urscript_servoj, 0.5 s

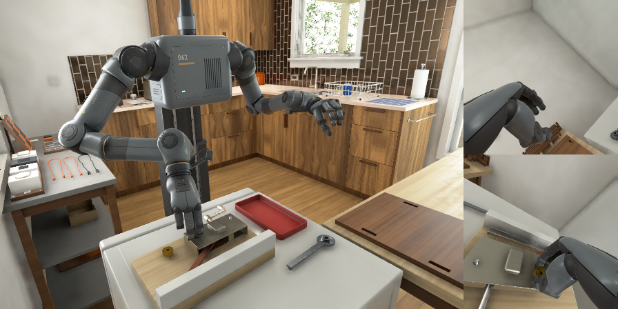R joints 0 46 -33 119 2 -73 69, 495 -256 77, 2 1 -100, 94 -34 1, 16, tips 18 31 123, 25 63 124, 6 64 124, -13 41 62. L joints -25 34 1 137 50 -19 -15, 508 249 253, 70 -30 -65, -60 25 -76, 36, tips 17 -21 124, 26 -73 125, 6 -73 124, -13 -40 67. Torso joints 782. Camera 1046 -506 482, -78 53 -33, 57 82 -4
servoj([-0.0065, 0.8061, -0.5824, 2.0830, 0.0395, -1.2736, 1.2058]) # right
rq_move(212) # right
set_thumb([0.018, 0.031, 0.123]) # right
set_index([0.025, 0.063, 0.124]) # right
set_middle([0.006, 0.064, 0.124]) # right
set_ring([-0.013, 0.041, 0.062]) # right
servoj([-0.4385, 0.5995, 0.0105, 2.3825, 0.8787, -0.3346, -0.2693]) # left
rq_move(160) # left
set_thumb([0.017, -0.021, 0.124]) # left
set_index([0.026, -0.073, 0.125]) # left
set_middle([0.006, -0.073, 0.124]) # left
set_ring([-0.013, -0.040, 0.067]) # left
set_torso([0.782])

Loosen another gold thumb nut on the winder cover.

servoj([0.1565, 1.2799, -0.6976, 2.0765, 0.9047, -0.6131, 0.2095]) # right
rq_move(247) # right
set_thumb([0.016, 0.037, 0.122]) # right
set_index([0.025, 0.059, 0.124]) # right
set_middle([0.006, 0.060, 0.123]) # right
set_ring([-0.013, 0.042, 0.057]) # right
servoj([-0.4387, 0.6011, 0.0116, 2.3811, 0.8809, -0.3336, -0.2696]) # left
set_middle([0.006, -0.074, 0.124]) # left
